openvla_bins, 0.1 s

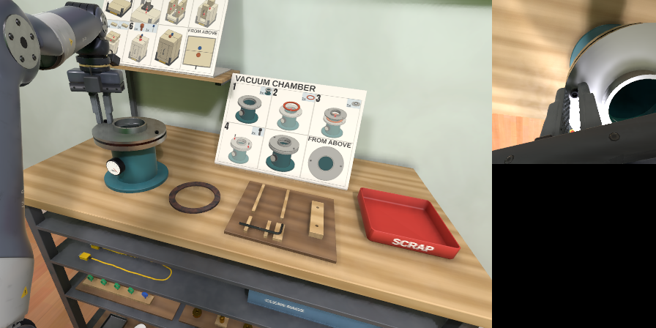R -373 -120 663, -8 88 47, 98 -3 22, 13. Base. Camera 405, 8 -87 -48

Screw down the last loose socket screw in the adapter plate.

128 128 128 131 88 105 31 128 128 128
